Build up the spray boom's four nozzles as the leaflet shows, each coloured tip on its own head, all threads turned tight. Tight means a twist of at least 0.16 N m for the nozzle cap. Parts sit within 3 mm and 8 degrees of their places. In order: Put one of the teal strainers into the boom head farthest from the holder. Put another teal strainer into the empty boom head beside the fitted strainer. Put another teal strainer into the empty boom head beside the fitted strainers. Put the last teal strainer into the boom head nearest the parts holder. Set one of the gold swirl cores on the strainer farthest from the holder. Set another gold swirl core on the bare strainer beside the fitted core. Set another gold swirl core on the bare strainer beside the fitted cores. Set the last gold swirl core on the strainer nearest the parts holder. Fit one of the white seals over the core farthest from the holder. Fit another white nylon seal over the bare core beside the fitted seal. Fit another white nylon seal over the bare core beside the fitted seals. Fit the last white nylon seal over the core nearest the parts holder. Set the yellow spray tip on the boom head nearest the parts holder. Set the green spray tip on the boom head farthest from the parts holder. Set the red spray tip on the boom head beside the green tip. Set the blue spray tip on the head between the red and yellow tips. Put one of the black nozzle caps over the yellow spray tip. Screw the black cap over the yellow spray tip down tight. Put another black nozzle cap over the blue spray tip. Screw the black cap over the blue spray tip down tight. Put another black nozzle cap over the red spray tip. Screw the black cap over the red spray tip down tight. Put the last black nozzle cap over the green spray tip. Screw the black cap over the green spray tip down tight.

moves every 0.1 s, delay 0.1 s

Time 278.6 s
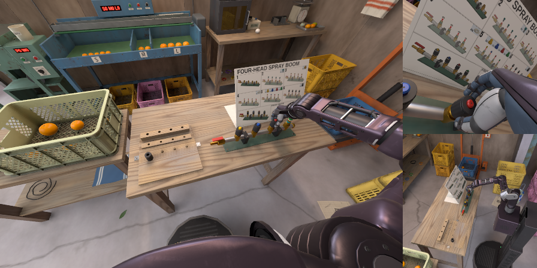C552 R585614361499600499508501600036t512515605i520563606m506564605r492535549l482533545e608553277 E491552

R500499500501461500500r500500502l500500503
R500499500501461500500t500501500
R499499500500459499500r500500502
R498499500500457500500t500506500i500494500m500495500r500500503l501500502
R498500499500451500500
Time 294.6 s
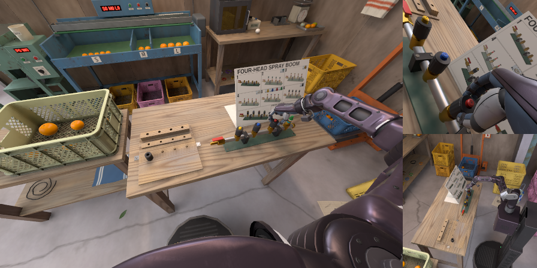C552 R585615361501600499438501578022t512522604i520557605m506556605r491533551l482533546e606554281 E491552

R498500499501540501500r500501498l500501498
R498500500500541500500
R499500500500544500500
R499499500500547500500t504520494i499490497r500501498l500501499
R499499500500551500500e489499523
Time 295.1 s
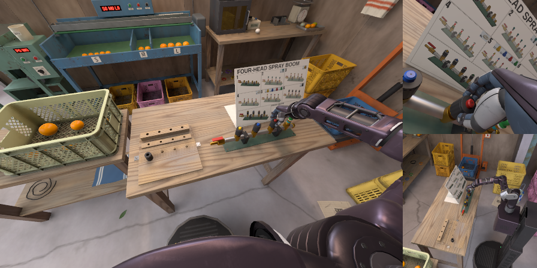C552 R585615361500600500508500600022t511522604i520557605m505557605r492534549l482534544e608553277 E491552

R499500501500552500500t503515496i499493498m500492497r500501499
R499499501500538500500t501505499i499498500m500497499r500500501
Rt500499500i500502500m500501500l500499501
R500499500499486499500t500498500i500504500m500503500r500499501
R499500499499459499500t501496500i500506500m500505500
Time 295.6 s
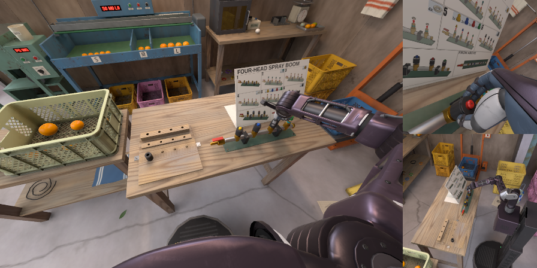C552 R585615361499600501569500572025t510520604i520557605m505557605r492535548l481535543e603554286 E491552

R500500498500449500500t502496500i500504500m500505500r500500503l501499502
R500500498500450500500r500500503l501499503
R500499499500454500500t501499500
R500499500500458500500r500500502l500500503
R501499501501461500500
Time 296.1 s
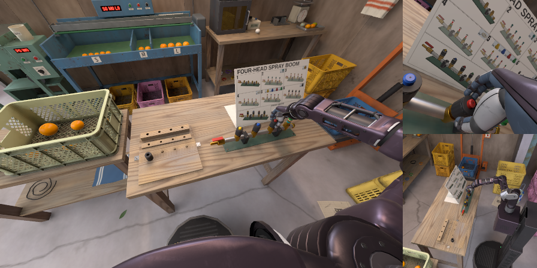C552 R585615361500600499497501600035t512515604i520563605m505563605r492534551l482533547e608553277 E491552

R500499501501461500500r500500502
R500499500500459500500l500500501
R498499499500458500500t500504500i500497500m500497500r500500503l501499502e489505522
R498499500501452500500t500505500i500496500m500495500
R498499500501448500500t500505500i500496500
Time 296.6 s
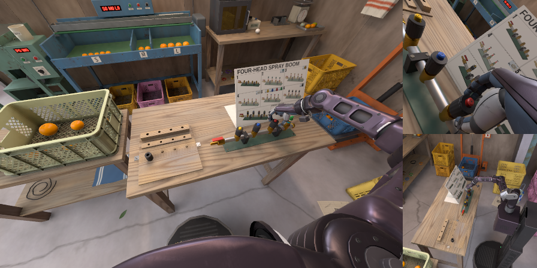C552 R585615361500600500426500567031t512517604i520561605m505561605r492534555l482533550e603556285 E491552

R497500499501464501500t500504500i500496500m500495500
R498499499500491500500t500501500i500501500m500495500
R500499499500520499500t499500500m500495500
R500500499500540499500t500507499i500498500m500498499r500500499l500500499e522489470
R500500498500547500500t501515496i499492499m500496498r500500498l500500498
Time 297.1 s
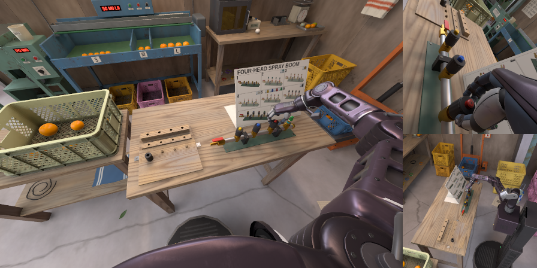C552 R585615361500600500410500544027t513519605i520560605m505556606r492534556l482532551e601558289 E491552

R499499498500546500500t503522493i499489497m500492496r500500497
R499499498500543500500m500490496l501500498
R498499499501540500500t505520494i499489497m500489496r500500498l501500498
R497499499501539500500r500500498
R497498499501540500500r500500498l500500498
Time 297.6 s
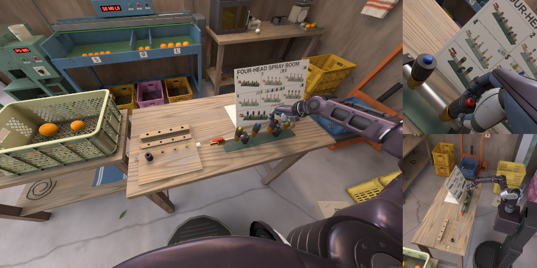C552 R585616361500600499474501597022t511522604i521557605m506556605r492534552l483533547e608553277 E491552

R498499499501544500500r500500498l500500498
R497499500501547500500
R497498500501550500500t506520494r500500498l500501498e489500523
R498498501501549500500t504515496i498493498m499492497l500500499
R498498501501535499500t501504499i500498499m500498499r500500501l500500501
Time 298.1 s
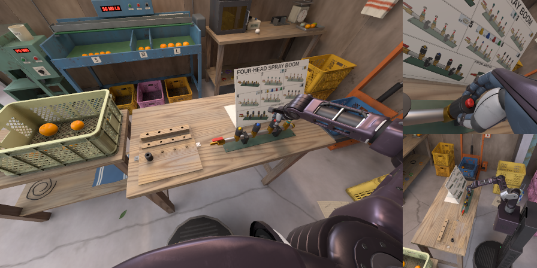C552 R585615361499600500545501589022t511522604i521557605m506556605r492534550l482533545e605553282 E491552

R498498501501513499500t500499500i500502500m500502500
R498498501500482500500t501497500i501504500m501504500r500500501
R498499500500457500500t501495500i500506500m500506500
R500499499500449500500t502496500i500504500m500506500r500500502l500500501
R500499498500450500500m500503500
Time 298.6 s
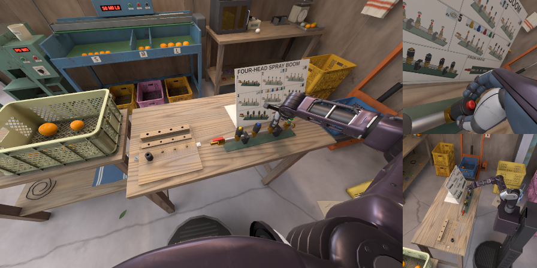C552 R585615361500600500537501593032t511517604i521562605m506561605r492534551l482533546e607553280 E491552

R499499499501454500500i499500500m500501500l501499502
R499499500501458500500t501500500r500500502l500500501
R500499500501461500500l500500501
R500499500501461500500r500500502l500500501
R500499500500460500500
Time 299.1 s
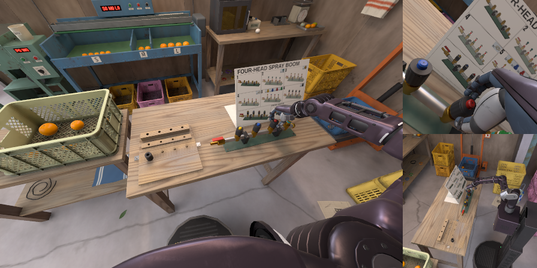C552 R585615361500600500467500595035t512515604i520563605m506563605r492534553l482532548e608553277 E491552

R498499500500458500500t500505500i500496500m500495500r500500502l500500502
R497499500501452500500
R497499500501449500500m500495500
R498499499501467500500t500504500i500496500m500495500
R498499499500493500500t500499500m500495500
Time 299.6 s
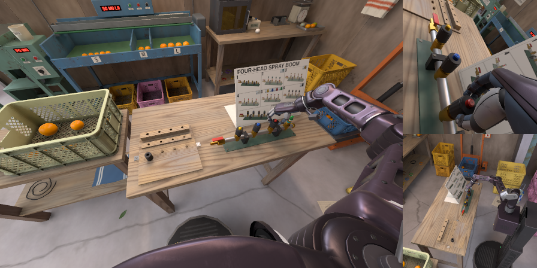C552 R585615361500600500409500542027t513519604i520559605m506559605r492534556l482532550e600557290 E491552

R500500498500522499500i500496501m500499500
R501500498500542499500i500496501
R501499498500547500500t500504500i500499500m500497499e521488467
R500500499500545500500t501512498i499495498m499493498r500500498l500501499
R500500500500543500500t502519495i498491497m499489496l501500498
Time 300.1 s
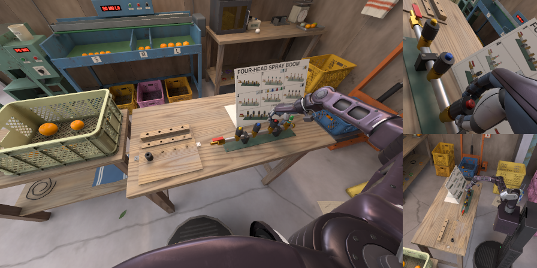C552 R585615361500600500431500572026t513519605i521557606m506557606r492534556l482532550e605555282 E491552

R499499499501540500500t502521493i498489496m499488495r500500497l501500498
R499499499501538500500t502521493i498489496m500487495l501500498
R499499499501540501500t501520494r500500498l501500498
R499499500501544500500r500500498l500500498
R499499500500547500500r500500498l500500498
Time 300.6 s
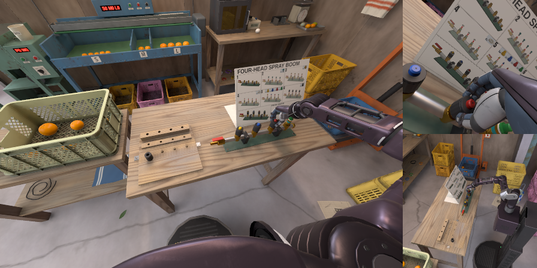C552 R585615361500600500497500600023t513521604i520557605m506556605r492534552l483533547e608553277 E491552

R499499500500551500500
R499499500501548500500t501514496i499493498m499492497e486499526
R499499499501533500500t500503500i500498500m500498500l500500501
R499498499500510500500t501499500i500502500m500502500r500500501
R499499499499479500500t501497500i500504500m500504500
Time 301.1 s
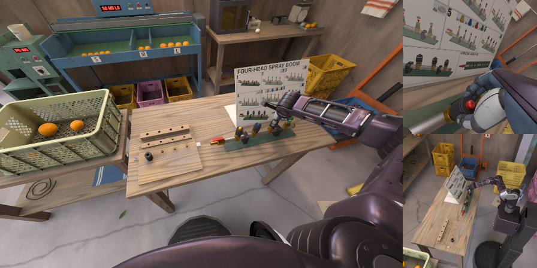C552 R585615361500600501570500572025t511519605i520557605m506557606r492534551l482533546e603553286 E491552

R499499499500456500500t501495500i500506500m500507500r500500501
R500499498500448500500m500506499r500500502l500500501
R500500499500450500500t501498500m500503499
R499500500501455500500l500500501
R499499500501458500500t500501500r499500502l500500501
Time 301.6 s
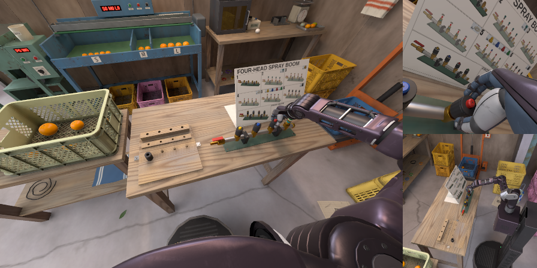C552 R585615361500600499510501599036t512515605i520563605m506564605r492533553l482533547e608553278 E491552

R500498500501461500500l500500501
R500499500501460500500l500500501
R499499500500459500500r500500501l500500501
R498499500500458500500t500505500i500495500m500495500l500500502
R498499500501452500500
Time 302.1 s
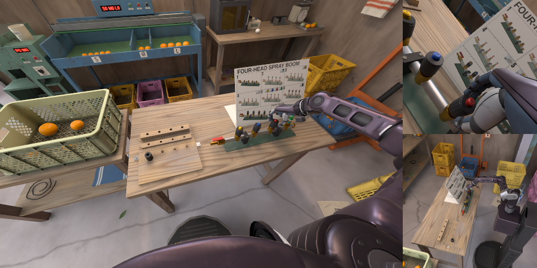C552 R586615361500600500441501581035t512516605i520563605m506563605r491533555l482533549e606554280 E491552

R498499499501449500500t500505500i500495500
R497499499501465501500t500505500i499500500m500495500
Rt500500499
Rt499501499m500495500
R500500499500500499500t500507499i500497500m499499500
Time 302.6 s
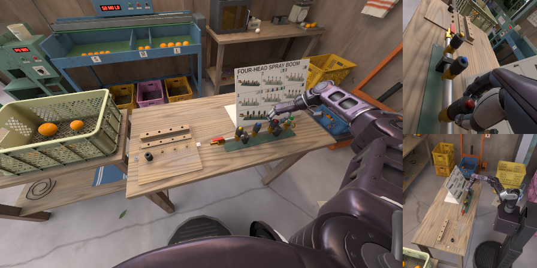C552 R585615361499600501404498529027t513518605i519560605m506557605r492533555l482533550e598558293 E491552

Rt501515497i500493499m499495498r500501498l501500498
Rt501522494i499489497m499492496r500500497
R499499499500504499500t501522493m500490496
R499500499499522499500t501522493i499490497m500490496r500500498l501500498
R500499499500542500500r500500498
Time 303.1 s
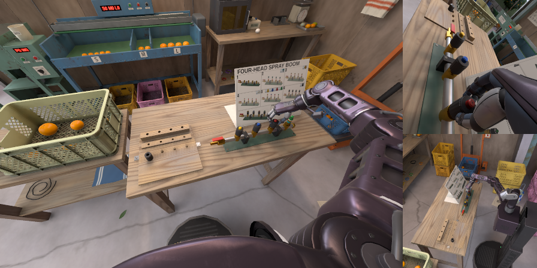C552 R585615361500600500406500534023t513521604i520557605m505556605r492533553l482533548e600558290 E491552

R500499499500549500500t500516496i499494499m500493498r500500498l500500498
R500500499500546500500t501516496r500500498l500500498
R499500500500543500500t503519494i498492498m500490496r500500498
R499500500501541500500t503521493i498490497m499489495r500500498l500500498e507493487
R499500500500540501500r500501498
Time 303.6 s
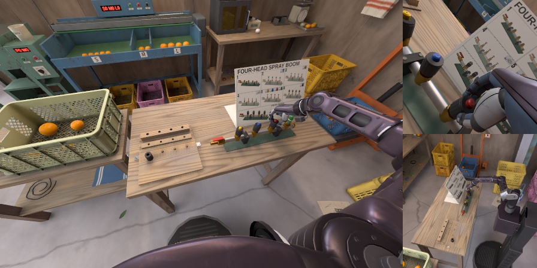C552 R585615361501600500460501592023t512522604i520557605m506557605r492533550l482533545e608554277 E491552

R499500500500542501500l500501498
R499500500500545500500m500490496
R499499500501547500500
R500499500501551500500r500501499l500501499e489499523
R500499501500549500500t502514497i499494499m500493498l500501500
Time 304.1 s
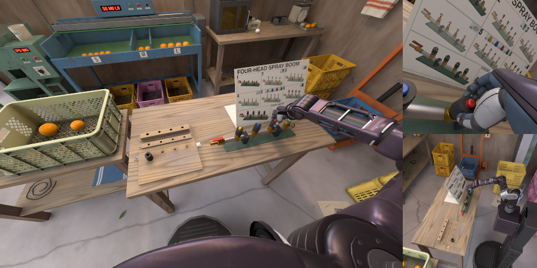C552 R585615361500600500529500596022t512522604i520557605m505557605r492534548l482534543e607554279 E491552

R500499501500535499500t501503500i500498500m500498500r500500501l500500501
R500499500500512499500t500499500i500502500m500502500r500499501l500499500
R500499500500481500500t501498500i500504500m500504500l500499500
R499500499499458500500t502509499i500497500m500498500r500499507l501499506
R500500498500449500500t502518496i499492498m500493498r500500505l501499505
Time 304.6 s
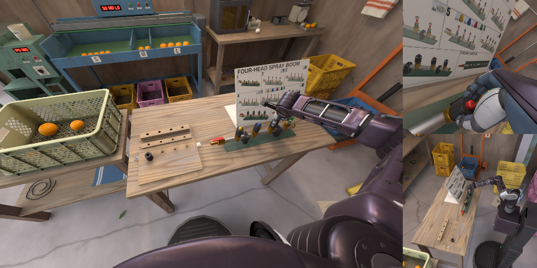C552 R585615361500600500561500579028t511518605i520558605m505559605r492534548l482534543e604554285 E491552

R500499499500453500500t502524493i499488497m500489497r499501501l500500502
Rt501523492m500489496r500500498l500500498
R500499501501498500500i498488497r500500498
R500499501501521500500i498489497r500500498l501501498
R500499500500536500500r500500498l501501498
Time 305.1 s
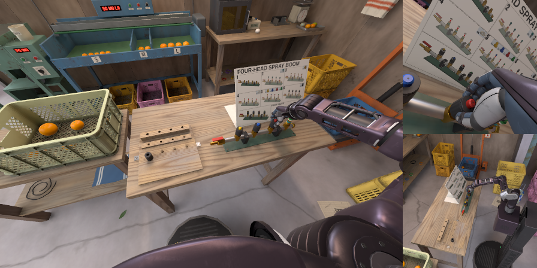C552 R585615361500600500513500599022t514522605i520557605m505557605r492534551l482533546e608554278 E491552

R500499501500544500500r500500498
R500499501501543500500t500517495i499492498m500493498l500500499e487500524
R500499500501531500500t500506499i500497500m500498500r500500501l500500501
R500499500500517500500t501499500i500502500m500501500
R500499500500507500500t501498500i500504500m500503500
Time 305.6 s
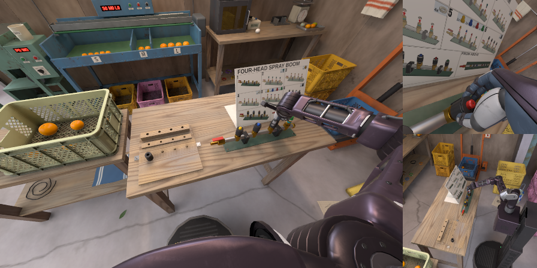C552 R585615361500600501568499573023t512521605i520556605m505557605r492534549l482534544e603554286 E491552

Rt501496500i500506500m500505500
Rt501496500i500505500m500505500r500500502l500500501
Rt500496499l500499503
Rt500499500l500499503
R499499499499497500500r500500502l500499503
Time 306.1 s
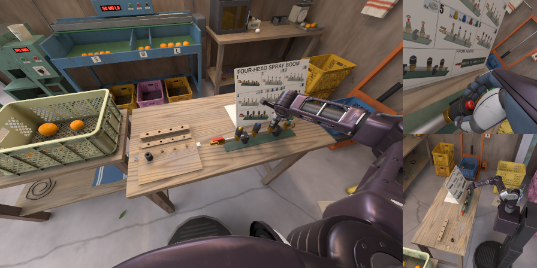C552 R585615361500600501572499569035t513515605i520563605m505563605r492534552l482533547e602554287 E491552

R499500499499478500500t500501500
R499500499500457500500r500500502
R500499498501449500500l500500501
R500499498500450500500r500500502
R499499499500453500500
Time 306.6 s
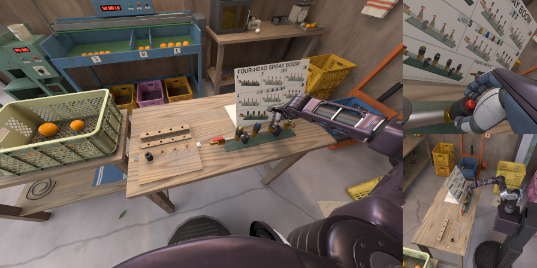C552 R585615361500600500523500597035t513516605i520563605m505563605r492534555l482532550e607553278 E491552

R499499500501457500500
R500499500501460500500
R500499500501461500500
R499499500501460500500
R498499500500458500500t499505500i500494500m501495500
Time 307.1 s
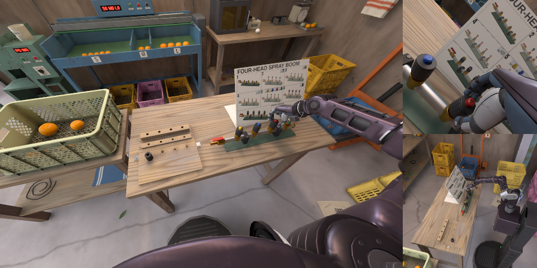C552 R586615361500600500456500590035t513516605i520563605m505563605r492534556l482532550e608554278 E491552

R498499500500453500500
R497499499501451500500t500505500i500494500m500495500
R497500499501470500500t500505500i499499500m500495500
R498500498500496500500t500501500i499498500m500499500
R500500498500523500500t500509498i499495499m500497499r500500499l500500499
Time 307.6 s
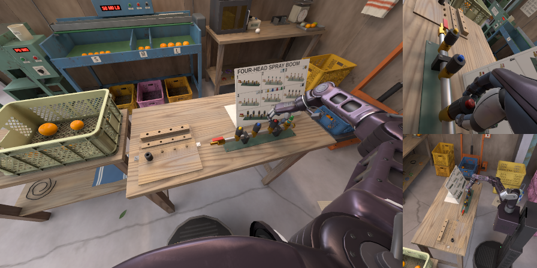C552 R585615361500600501407499538026t513519605i520558606m505557605r492534556l482532550e600558290 E491552

R500500498500540499500t501517495i499491497m500494497r500500497l501500498
R500499498500545500500t502517495i499492498
R499499499500543501500t503517495i499491498m499492497r500500497l501501498
R499499499500541500500t504518494i499489497m499490496l501500498
R498499499500540500500t505519494r500500498l500500498
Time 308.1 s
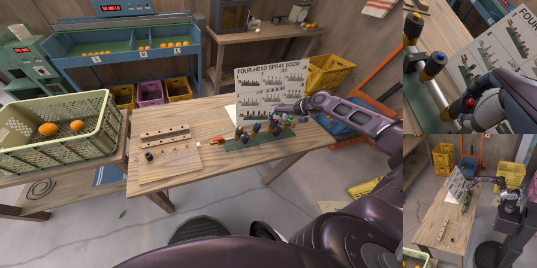C552 R585615361500600500446500584023t511522604i520558606m505558605r492534553l483533548e607555279 E491552

R498499499500540500500r500500498l500500498
R499499499501542500500r499500498l500500498e500496502
R499499500501544500500
R499499500501547500500t508518495r500500498l500501498
R500499500500548500500t510519494i497490497r500501498
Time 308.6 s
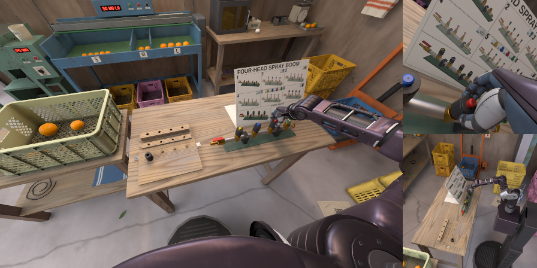C552 R585616361500600500516500599021t508523604i522556605m505557605r492534550l482533545e608554278 E491552

R501499500500540500500
R501499499500528500500t514519494m499489496l500501499
R499498499501515500500
Rt515519494i497490497m500493498r500501499
R498499500
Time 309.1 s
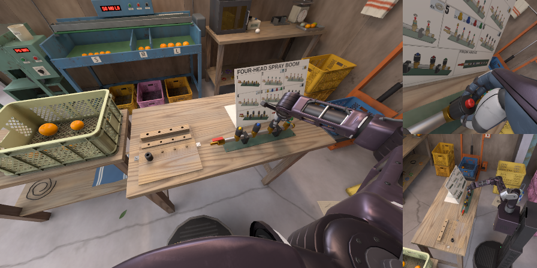C552 R585616361500600501568500573020t506523603i521556605m504555604r492534548l482534543e603556286 E491552

Rt516520494i497489497
Rt512516495i498491497m500495498
R498499500499499500500t505506499i499496499m500498499
R498499500499497500500t500499500i500501500m500501500
R498499500500496500500t500497500i500503500m500503500
R498498500500495500500t501495500i500505500m500505500
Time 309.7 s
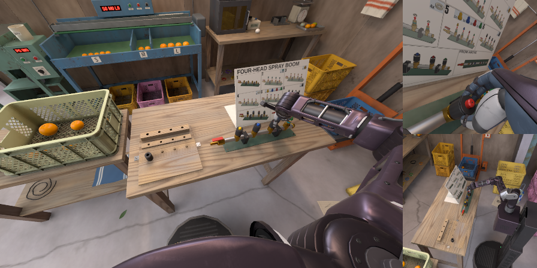C552 R585616361500600500567500574022t505522603i521557605m505556604r492535547l482535543e603556286 E491552

R499493500t504492500i499508500m500509500r500498502l500499502
R499486499t505493501i499506500r500499505l500499505
R497477498500499500500t505496501i499503500m500504501l500499504
R493472498500496500500t503499501r500500503
R480476495500493500500t502501500m500499500r500500502l500500501
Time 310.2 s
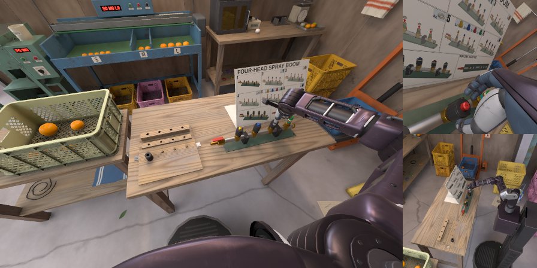C552 R585610361500600500564500577039t510513604i520565605m505565605r492534551l482533547e604554284 E491552

R465484491500490500500l500500501e499494503
R453493489500487500500r500500502l500500501e496496507
R447498488500485500500l500500501e493500511
R444501487500485500500r500500502l501500501e491499515
R443502486500485500500l501499502e488493519
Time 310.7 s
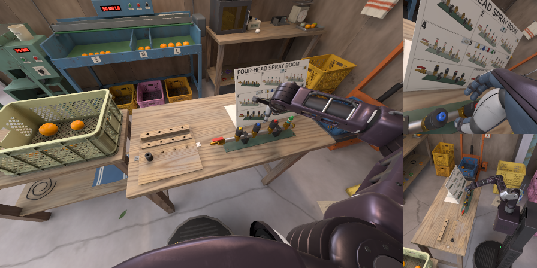C552 R567603356500600501547499588038t512514604i520565605m505564605r492534554l481533548e603552287 E491552

R444502487500485501500l500500501
R444502487500485501500l500500501
R444503487500485500500
R445505486499485500500
R445507486499485500500
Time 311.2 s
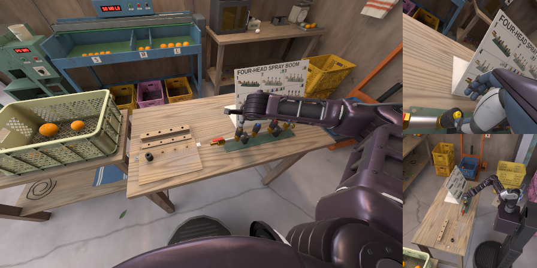C552 R537605350500600501522499598038t512514604i520565605m505564605r492534555l482533550e594552298 E491552

R445508487500485500500
R445509487500485500500
R445510487500485500500
R445511487500484501500
R445511487500484501500
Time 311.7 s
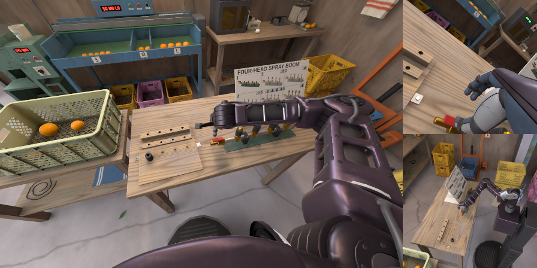C552 R506610342500600500492500600038t512514604i520565605m505564605r492534555l482533550e573557313 E491552

R446511486500485500500
R446510487500485500500
R446510487500485500500
R445510487501485501500e444458516
R445511486501485501500e435443512
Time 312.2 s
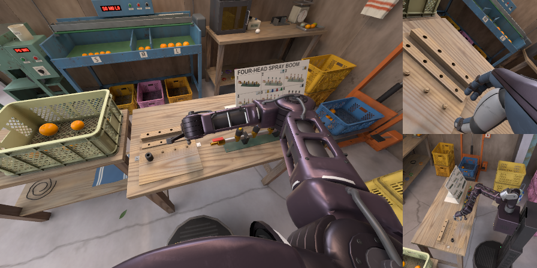C552 R481615336500600500467500594038t512514604i520565605m505564605r492534555l482533550e556562319 E491552

R448510488500486500500e446475505
R447510486499485500500
R447510487500485500500
R451513488501486500500
R458512490501488501500
